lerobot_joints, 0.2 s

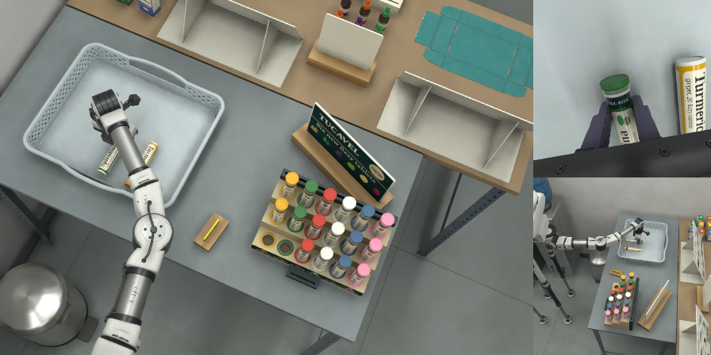R joints 9 85 -83 48 -98 92 52, 904 176 887, 0 0 -100, -23 -97 0, 28. Torso joints 646. Base. Camera 244 -262 2494, 37 1 -93, 19 -98 7
{"j1.pos": 9.0, "j2.pos": 85.3, "j3.pos": -82.7, "j4.pos": 48.2, "j5.pos": -98.5, "j6.pos": 92.0, "j7.pos": 51.9, "grip.pos": 25, "t1.pos": 646.0, "forward.pos": 0.0, "left.pos": 0.0, "turn_left.pos": 0.0}

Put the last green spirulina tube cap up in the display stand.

{"j1.pos": 10.4, "j2.pos": 88.6, "j3.pos": -81.2, "j4.pos": 50.3, "j5.pos": -96.6, "j6.pos": 95.4, "j7.pos": 53.4, "grip.pos": 0, "t1.pos": 646.1, "forward.pos": 0.1, "left.pos": 0.0, "turn_left.pos": 0.0}
